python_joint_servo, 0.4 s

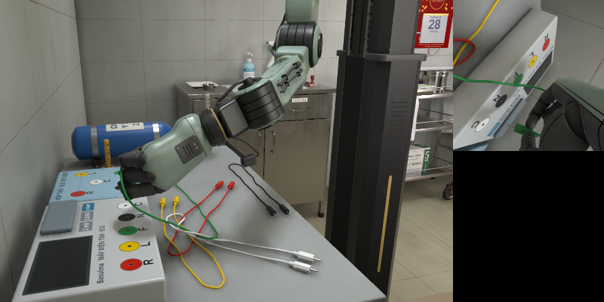R joints -60 5 76 -65 -58 -10, 508 322 144, 76 -57 -31, 50 81 -30, 0, tips 22 43 129, 25 68 131, 8 54 76, -13 52 67. Torso joints 841. Base. Camera 435 1000 385, -15 -95 -29, -99 15 0
arm.servo_j([-1.056, 0.096, 1.334, -1.142, -1.015, -0.170])
arm.gripper.move(0.000)
arm.move_thumb(0.022, 0.043, 0.129)
arm.move_index(0.025, 0.068, 0.131)
arm.move_middle(0.008, 0.054, 0.076)
arm.move_ring(-0.013, 0.052, 0.067)
torso.move(0.841)
base.move(0.000, 0.000, 0.000)

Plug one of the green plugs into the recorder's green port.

arm.servo_j([-1.075, 0.161, 1.204, -1.253, -0.906, 0.172])
arm.move_thumb(0.024, 0.054, 0.123)
arm.move_index(0.027, 0.057, 0.125)
arm.move_middle(0.008, 0.054, 0.075)
